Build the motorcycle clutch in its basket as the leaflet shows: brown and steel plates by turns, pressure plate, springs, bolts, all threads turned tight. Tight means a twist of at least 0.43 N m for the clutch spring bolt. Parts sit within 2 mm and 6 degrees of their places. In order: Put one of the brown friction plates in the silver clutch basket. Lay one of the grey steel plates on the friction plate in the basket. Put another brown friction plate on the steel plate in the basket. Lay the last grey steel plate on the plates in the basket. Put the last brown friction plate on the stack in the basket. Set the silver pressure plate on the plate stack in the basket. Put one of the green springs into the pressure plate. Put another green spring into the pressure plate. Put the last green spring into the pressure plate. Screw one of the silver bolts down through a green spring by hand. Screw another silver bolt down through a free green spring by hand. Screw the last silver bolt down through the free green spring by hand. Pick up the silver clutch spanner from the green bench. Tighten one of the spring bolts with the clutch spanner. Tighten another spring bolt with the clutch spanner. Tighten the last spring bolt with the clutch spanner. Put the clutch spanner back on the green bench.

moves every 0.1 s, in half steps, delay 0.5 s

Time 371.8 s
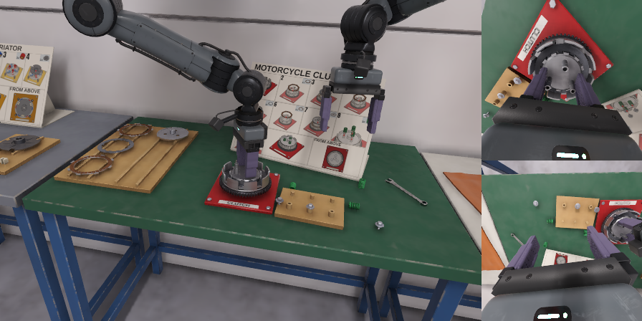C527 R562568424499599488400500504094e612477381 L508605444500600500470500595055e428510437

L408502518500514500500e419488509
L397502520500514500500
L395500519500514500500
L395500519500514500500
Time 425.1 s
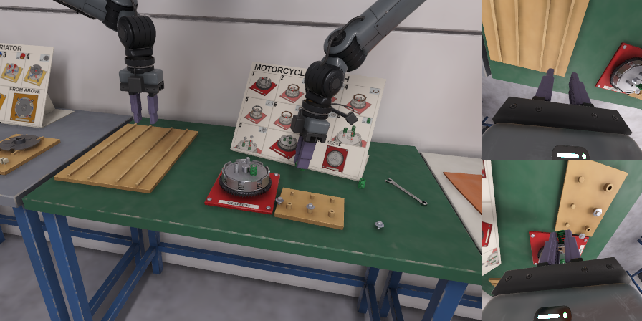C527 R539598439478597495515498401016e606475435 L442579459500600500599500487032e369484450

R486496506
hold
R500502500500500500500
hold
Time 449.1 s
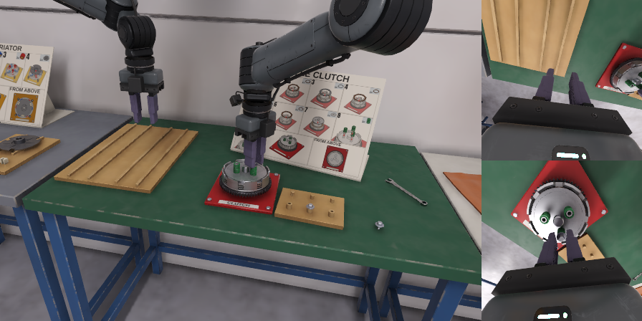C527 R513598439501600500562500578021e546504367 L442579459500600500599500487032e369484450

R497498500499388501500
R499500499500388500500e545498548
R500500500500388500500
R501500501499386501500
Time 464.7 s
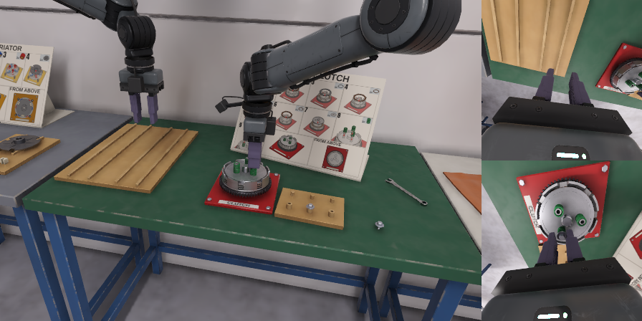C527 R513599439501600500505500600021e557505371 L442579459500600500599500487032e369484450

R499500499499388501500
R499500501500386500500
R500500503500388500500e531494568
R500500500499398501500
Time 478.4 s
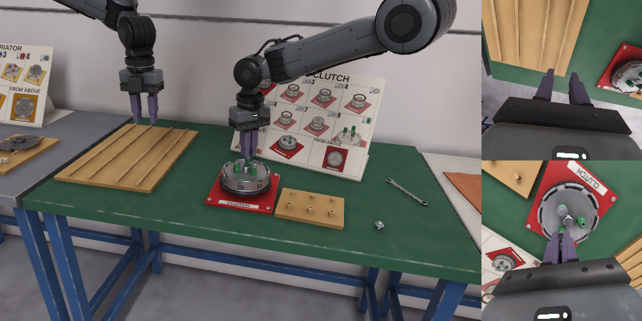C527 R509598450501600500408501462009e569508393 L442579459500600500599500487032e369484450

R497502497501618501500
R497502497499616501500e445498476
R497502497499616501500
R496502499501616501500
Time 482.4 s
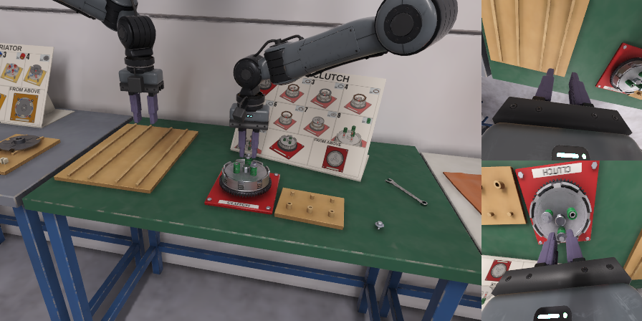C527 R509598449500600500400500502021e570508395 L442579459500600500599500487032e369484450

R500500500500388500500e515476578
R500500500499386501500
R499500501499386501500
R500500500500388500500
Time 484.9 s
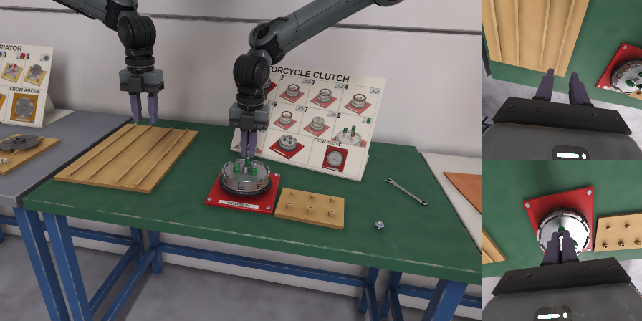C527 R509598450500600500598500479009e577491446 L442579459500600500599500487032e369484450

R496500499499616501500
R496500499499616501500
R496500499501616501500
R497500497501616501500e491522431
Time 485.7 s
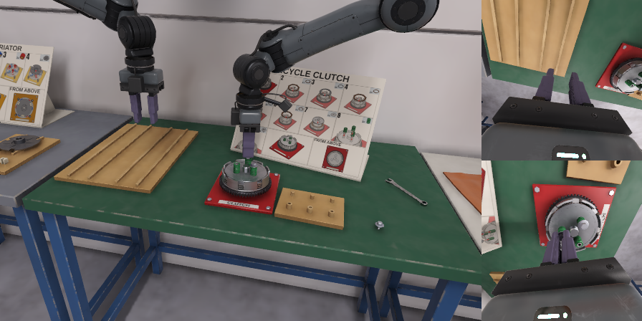C527 R509598450501600500490500401009e578501423 L442579459500600500599500487032e369484450

R497500497499616501500
R497502497501616501500
R497502497501616501500e469504449
R497502497499616501500
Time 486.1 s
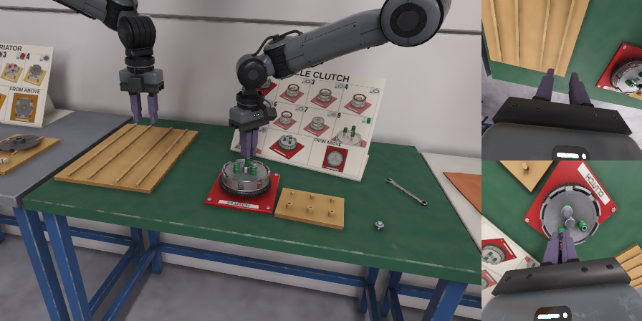C527 R509598450501600500417501445009e575506408 L442579459500600500599500487032e369484450

R497502497499616501500
R496502496500616503500
R496502499500616503500e456500464
R496502499500616503500
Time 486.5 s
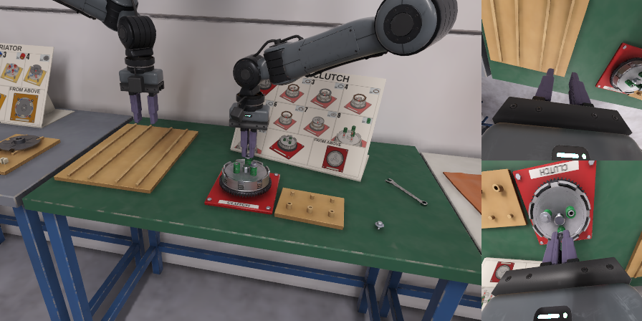C527 R509598450501600501404500529009e569508393 L442579459500600500599500487032e369484450

R496502499499616501500
R496502499500616500500
R496502499501616501500
R496502499501616501500e431492481
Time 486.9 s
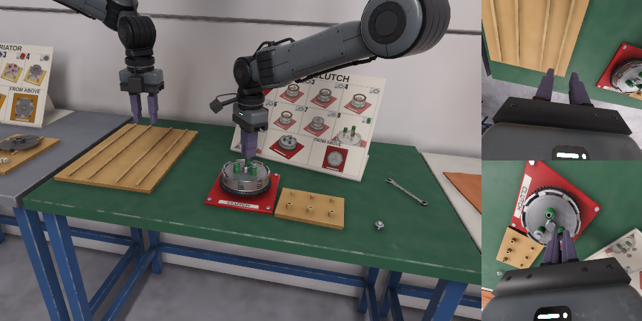C527 R509598450501600500461500592009e560508383 L442579459500600500599500487032e369484450

R496502499500616503500
R496502499500616503500e417486489
R496502499500612500500
R496502499500592500500e434486498
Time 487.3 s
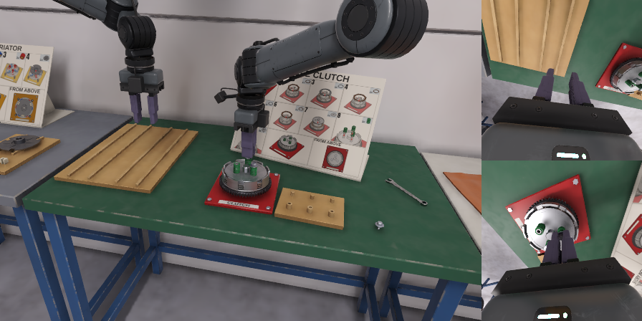C527 R509598450501600500546500589009e550508378 L442579459500600500599500487032e369484450

R496502499499568501512e463492500
R497502497499538501500
hold
hold
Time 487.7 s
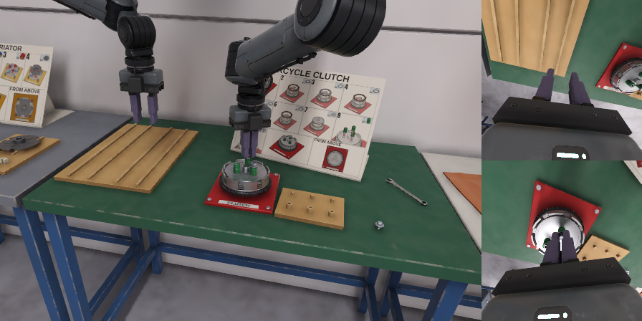C527 R509598450500600500598500521009e533506375 L442579459500600500599500487032e369484450

hold
hold
R499500501500494500500
R499500501500464500500e513502499
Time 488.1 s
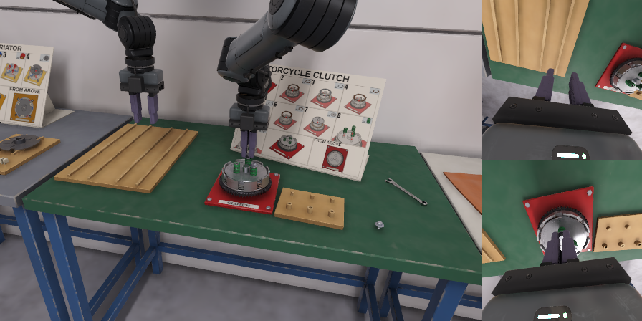C527 R509598450500600500598500479009e524504375 L442579459500600500599500487032e369484450

R501498501500430500500
R501500501500406500500
R503500500500392500500e581516502
R500500500501386501500
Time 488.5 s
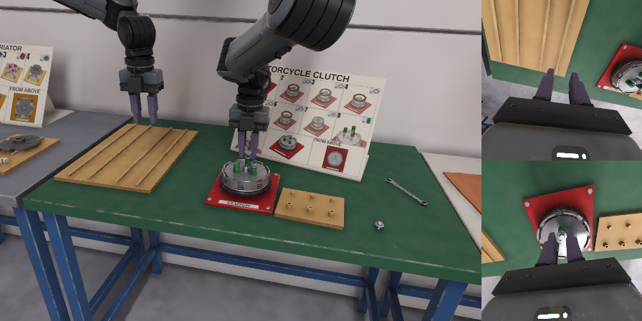C527 R509598449500600500598500480021e524504375 L442579459500600500599500487032e369484450

R500500500499386501500
R500500500499386501500e569506516
R501500501501386501500
R501500499500386500500
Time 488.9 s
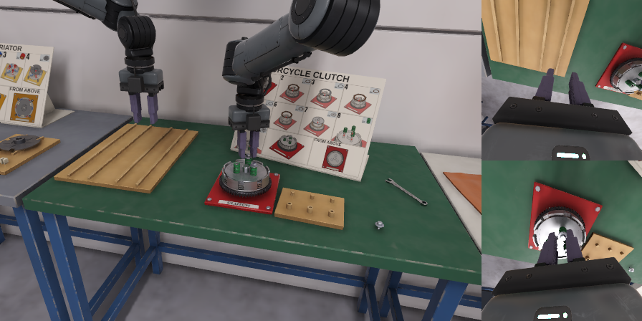C527 R509598450500600500593500536021e532506375 L442579459500600500599500487032e369484450

R497500500499386501500
R499500501499388501500
R500500500499388501500e544498533
R500500500499386501500
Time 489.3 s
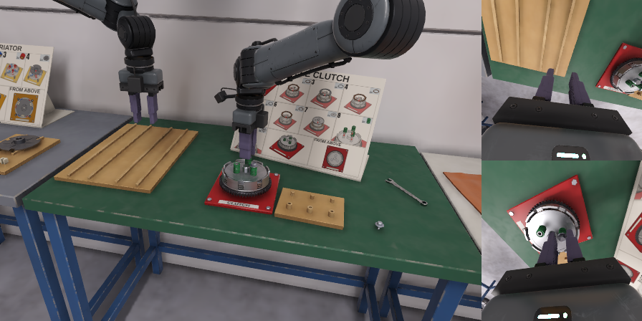C527 R509598450501600500531500595021e549508378 L442579459500600500599500487032e369484450

R500500503499386501500
R499500501499388501500
R499500501499388501500
R500500500500386500500e532494561
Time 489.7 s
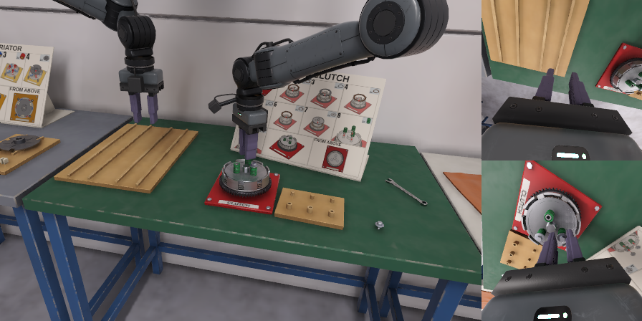C527 R509598449501600500447500585021e560508383 L442579459500600500599500487032e369484450

R500500500500386500500
R501500501499388501500
R499500501499388501500
R499500501500388500500e518482578
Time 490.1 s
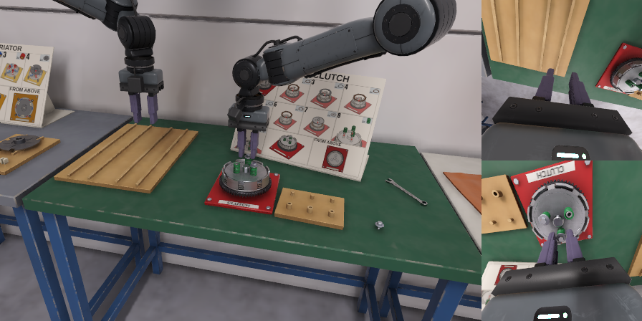C527 R509598449500600500401500513021e568508393 L442579459500600500599500487032e369484450

R500500500499388499500
R500500500499386499500
R499500499499386501500
R500500500499388501500
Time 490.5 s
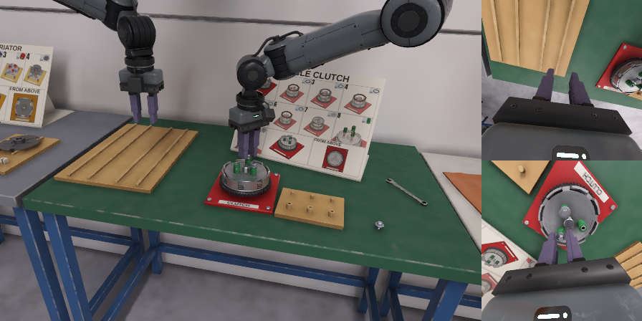C527 R509598450500600501427500432021e575506406 L442579459500600500599500487032e369484450

R500500500500386500500
R497498500500386500500e490468572
R500498500500390500500
R501500501500410500500
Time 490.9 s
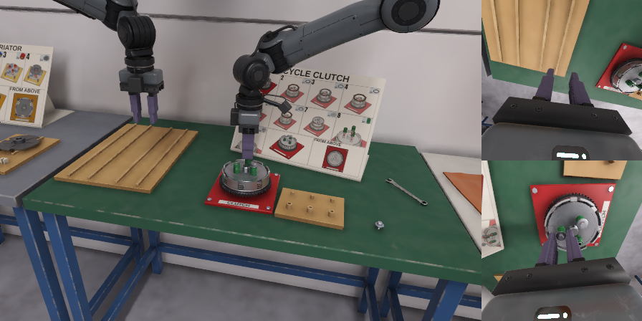C527 R509598449500600500506500400021e579501423 L442579459500600500599500487032e369484450

R500500500499434499479
R499500499499464499500
hold
hold
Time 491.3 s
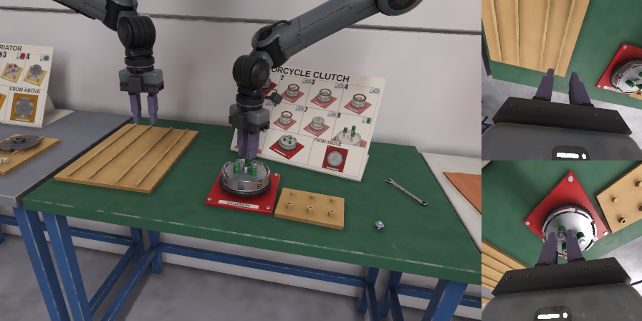C527 R509598450500600500581501441021e578495438 L442579459500600500599500487032e369484450

hold
hold
hold
hold
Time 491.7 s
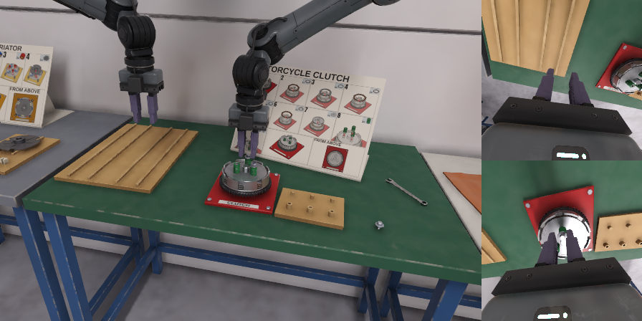C527 R509598449500600500598500479021e576491447 L442579459500600500599500487032e369484450

R496500501501536501500
R496500501501574501500
R496500501501598501500
R499500501501610501500
R499500501500614503500e508528436
R499500501499616501500
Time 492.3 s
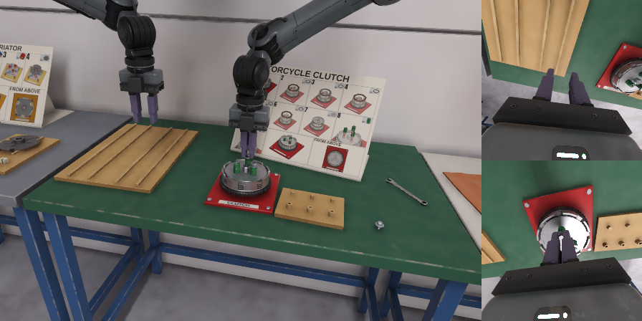C527 R509598449501600500598499478009e576491447 L442579459500600500599500487032e369484450

R499500499500616500500
R499500499500616500500
R499500499500614500500
R500500497500614500500
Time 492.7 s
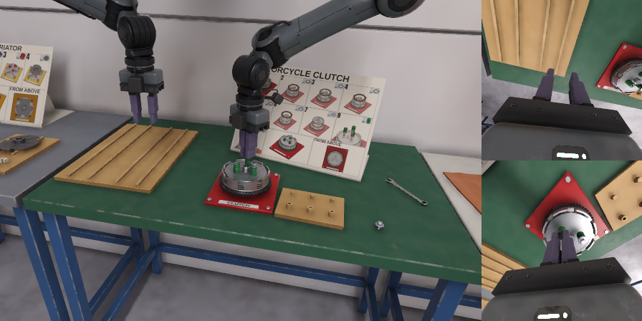C527 R509598449500600500562500422009e579497435 L442579459500600500599500487032e369484450

R500500497500614500500e484516429
R499500496499614501500
R499500496499614501500
R497500494500614500500
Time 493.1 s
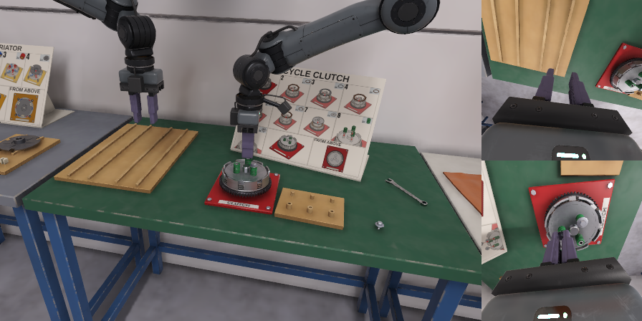C527 R509598450500600500478500402009e578503420 L442579459500600500599500487032e369484450

R497500494500616500500
R497500494500616503500
R496500496500614503500e465504450
R494500494499614501500
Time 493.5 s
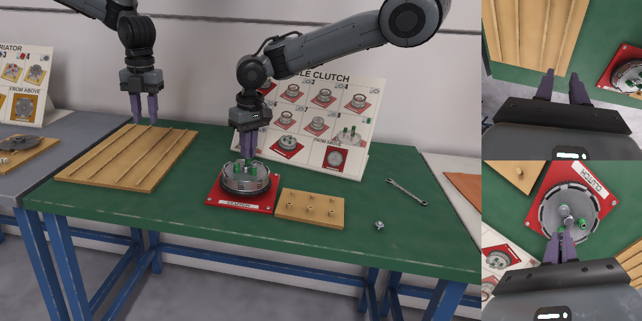C527 R509598450500600500411501454009e574506404 L442579459500600500599500487032e369484450

R494500494499614501500
R493500496500614503500
R493500496500614503500e451500467
R494500497500616503500e448498473
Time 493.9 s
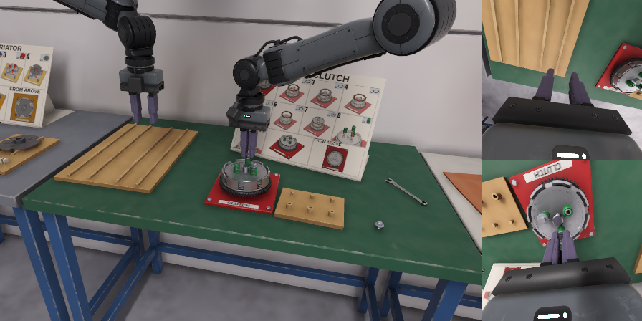C527 R509598450501600501408500540009e567508391 L442579459500600500599500487032e369484450

R493500499500614503500
R493500499500614503500
R493500499500614503500e428494481
R494500500501614501500
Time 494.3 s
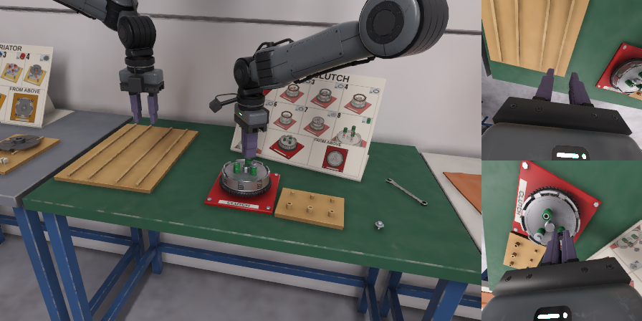C527 R510598450501600500472500596009e558508382 L442579459500600500599500487032e369484450

R494500500501614501500
R494500500501612501500e411484495
R496500501499592501500e438486500
R497500500499566501512e466492503
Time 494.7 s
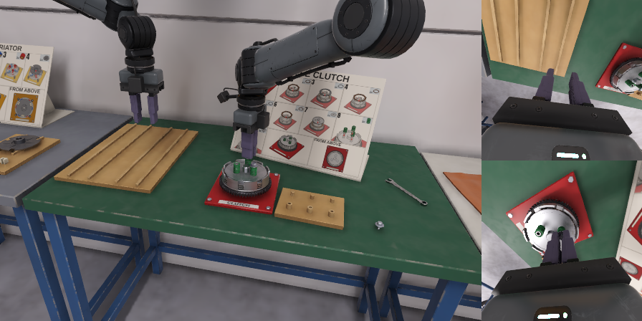C527 R510598450501600500556500583009e546508377 L442579459500600500599500487032e369484450

R497500500500536500500
R497500500500512500500
hold
R499500501
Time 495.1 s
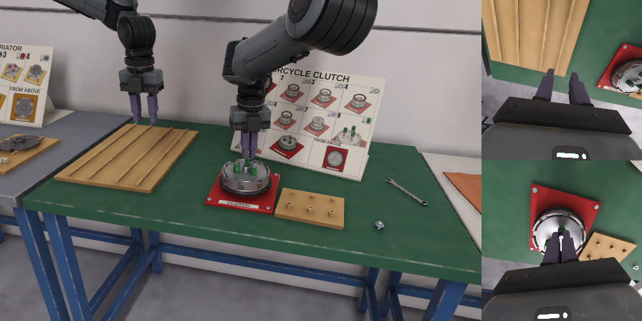C527 R509598449501600500599499510009e529505374 L442579459500600500599500487032e369484450

hold
R499500501500494500500
R500500500500464500500e513502499
R501500501501428501500
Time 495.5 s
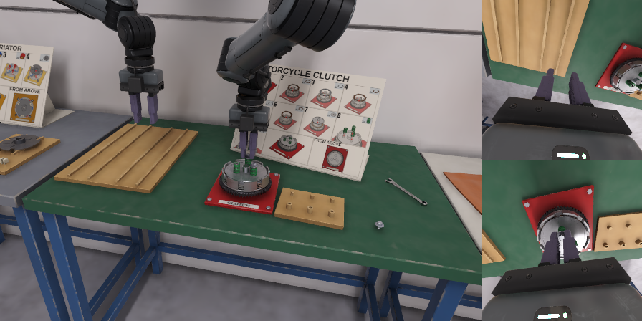C527 R509598449500600500598500478020e524504375 L442579459500600500599500487032e369484450

R501500501501404501500
R500500500500392500500e583518505
R500500500500388500500
R503500500500386500500
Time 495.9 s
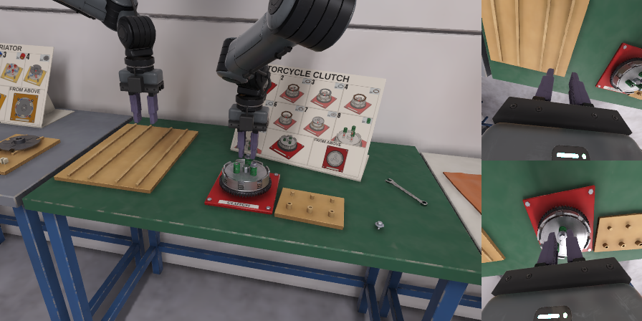C527 R509598449500600499599500484021e524504375 L442579459500600500599500487032e369484450

R500500500500386500500
R500500500499386501500e563502519
R500500500499386501500
R500498500499386501500
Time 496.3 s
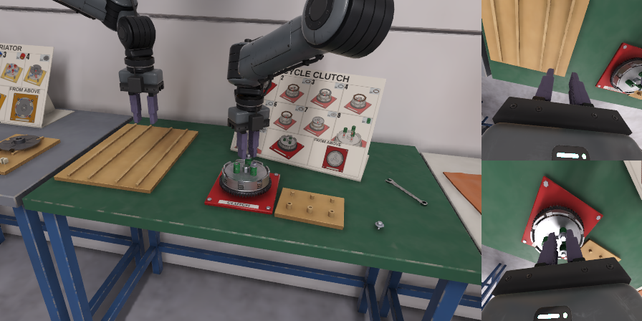C527 R509598450500600500583500556021e537507375 L442579459500600500599500487032e369484450

R499498501500386503500
R499500501500388503500
R500500500500388500500
R499500501500386500500e538498547
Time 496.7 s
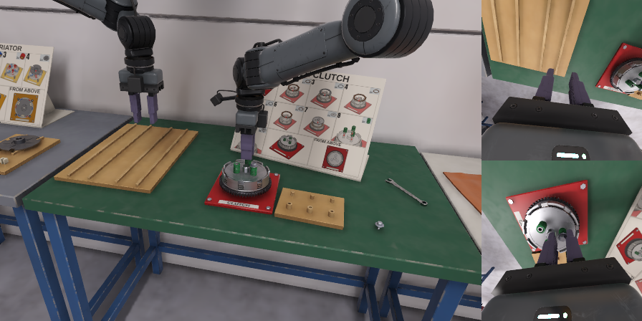C527 R509598449501600500510500600021e552508379 L442579459500600500599500487032e369484450

R500500503499386501500
R501500501499388501500
R499500499499388501500e531494560
R500500500499386499500
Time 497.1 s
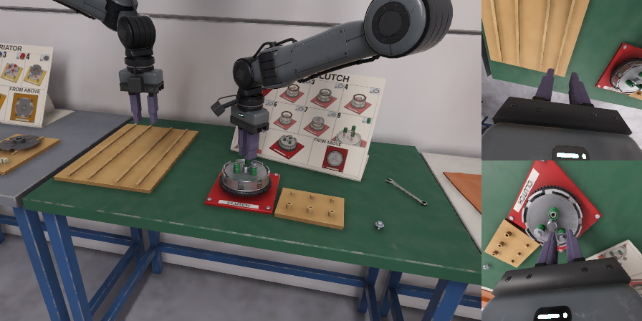C527 R509598449500600500429500571021e562508385 L442579459500600500599500487032e369484450

R500500503500388500500
R497500500500388500500
R500500500499386499500
R500500500499386499500
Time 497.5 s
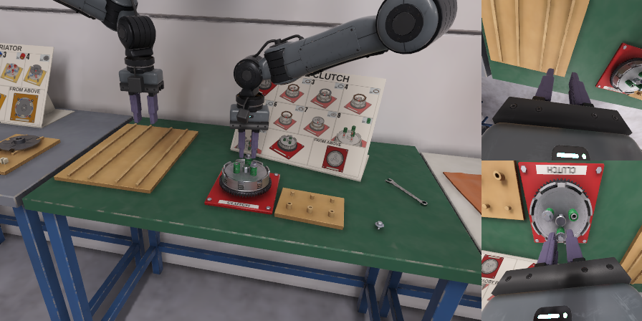C527 R509598449500600501400500491021e570507396 L442579459500600500599500487032e369484450

R500500500499388501500
R500498500499388501500e506474578
R499498501500386500500
R499500501500386500500
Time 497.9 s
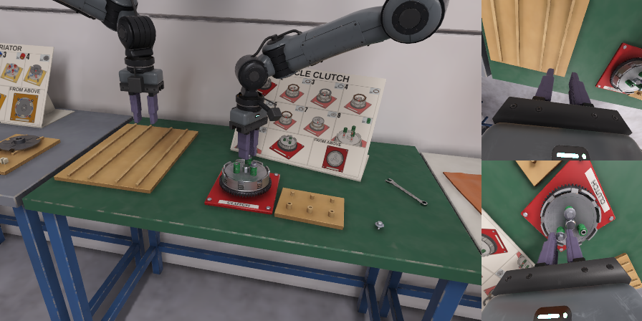C527 R509598449500600501444501417021e577505411 L442579459500600500599500487032e369484450

R499500499499386499500
R500500500499392499500
R500500500500410500500
R501500499500434500479
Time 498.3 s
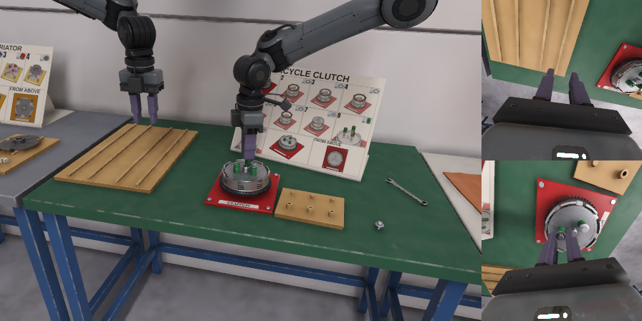C527 R509598450500600501528501404021e579500427 L442579459500600500599500487032e369484450

R500498500499464501500
R499498501499488501500
hold
hold
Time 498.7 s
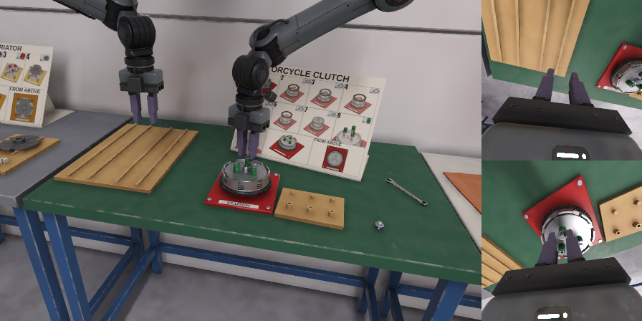C527 R509598450500600500586500449021e577493442 L442579459500600500599500487032e369484450

hold
hold
hold
hold
